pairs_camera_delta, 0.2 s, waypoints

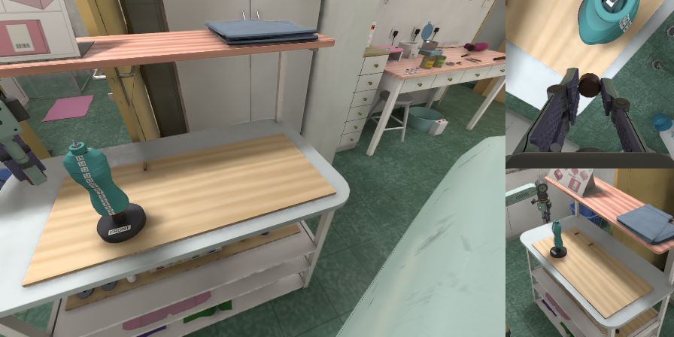R -423 6 432, -4 74 67, 83 40 -39, 26. Base. Head -43 40. Camera 542, 0 -76 -64

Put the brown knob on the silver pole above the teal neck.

position x=+34 y=-88 z=-7 rotation rx=+0.5 ry=-2.7 rz=-2.6 grip=-26 | base forward=+1 left=+0 turn_left=+0.0 | head pan=+0.2 tilt=+0.1
